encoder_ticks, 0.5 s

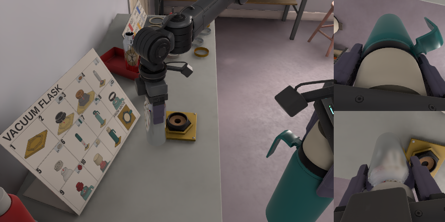R joints 4 0 0 84 11 -88 22, 454 -261 199, 0 0 -100, -55 -83 0, 63. L joints 28 3 -25 86 34 -115 111, 545 149 394, 0 0 -100, -85 -53 0, 79. Torso joints 743. Base. Camera 883 125 738, -57 -45 -68, -62 78 0
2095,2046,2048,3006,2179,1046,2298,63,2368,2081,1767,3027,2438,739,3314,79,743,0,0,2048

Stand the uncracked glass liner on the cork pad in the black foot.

1881,2031,2093,3201,2171,1064,2257,57,2369,2081,1767,3027,2438,738,3314,71,743,0,0,2048
